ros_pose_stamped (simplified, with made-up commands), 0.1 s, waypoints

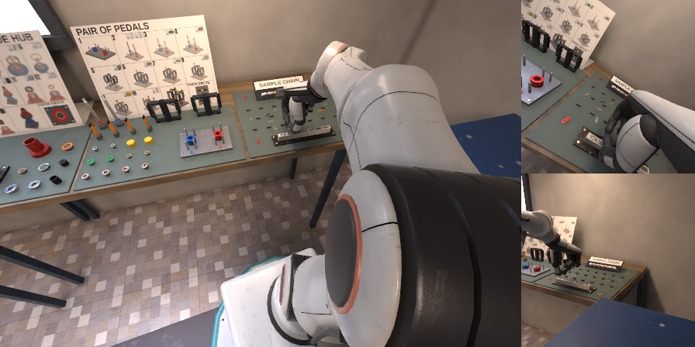R 508 -176 49, 5 5 -100, 99 -15 4, 0, tips 25 54 155, 27 77 157, 9 61 100, -14 57 90, -29 55 80. Base. Camera 11 110 510, 59 -21 -78, -36 -93 -1
pose: {position: {x: 0.5078, y: -0.1760, z: 0.0487}, orientation: {x: -0.757, y: -0.653, z: -0.035, w: 0.005}}
gripper: {position: 0.0000}
thumb: {thumb_x: 0.0246, thumb_y: 0.0542, thumb_z: 0.1551}
index: {index_x: 0.0269, index_y: 0.0769, index_z: 0.1568}
middle: {middle_x: 0.0090, middle_y: 0.0610, middle_z: 0.1004}
ring: {ring_x: -0.0135, ring_y: 0.0573, ring_z: 0.0895}
little: {little_x: -0.0292, little_y: 0.0554, little_z: 0.0801}
base: {forward: 0.0000, left: 0.0000, turn_left: 0.000}

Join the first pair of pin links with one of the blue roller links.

pose: {position: {x: 0.5088, y: -0.1758, z: 0.0497}, orientation: {x: -0.756, y: -0.654, z: -0.032, w: 0.006}}
thumb: {thumb_x: 0.0253, thumb_y: 0.0590, thumb_z: 0.1530}
index: {index_x: 0.0273, index_y: 0.0732, index_z: 0.1548}
middle: {middle_x: 0.0089, middle_y: 0.0618, middle_z: 0.1012}
ring: {ring_x: -0.0137, ring_y: 0.0576, ring_z: 0.0896}
little: {little_x: -0.0295, little_y: 0.0560, little_z: 0.0809}
base: {forward: -0.0005, left: -0.0002, turn_left: 0.000}
